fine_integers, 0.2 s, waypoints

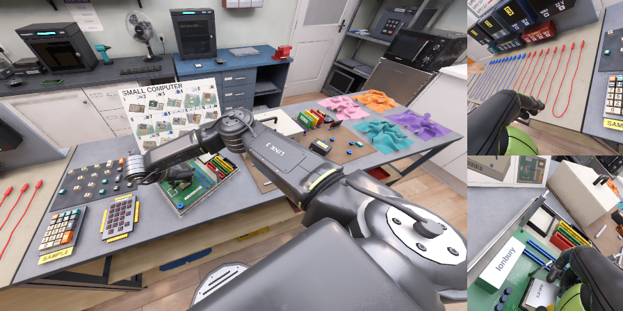R 487 -21 32, -1 0 -100, 29 -96 0, 20, tips 16 22 107, 17 70 108, 6 45 64, -10 42 57, -22 42 52. L 349 470 219, 0 0 -100, -82 -57 1, 96, tips 15 12 123, 21 -106 124, 4 -106 125, -13 -107 122, -28 -104 102. Base. Head -28 48. Camera 92 -34 570, 59 -32 -74, -47 -88 0
48706,-2096,3155,-31068,-4572,112,2015,1611,2211,10711,1690,6973,10802,620,4480,6399,-1021,4248,5723,-2181,4157,5201,34905,47039,21921,27764,-14590,-34,9600,1505,1197,12309,2109,-10565,12424,400,-10619,12530,-1252,-10690,12154,-2812,-10437,10222,0,0,0,-4900,8366

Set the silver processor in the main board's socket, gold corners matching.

48718,-2216,3142,-31070,-4572,110,508,1647,2605,10487,1720,6383,10586,622,4488,6400,-1030,4267,5695,-2148,4157,5200,34888,47034,21924,27764,-14588,-38,9600,1501,1195,12310,2112,-10563,12425,400,-10617,12531,-1257,-10691,12154,-2816,-10435,10223,9,19,1,-4895,8366
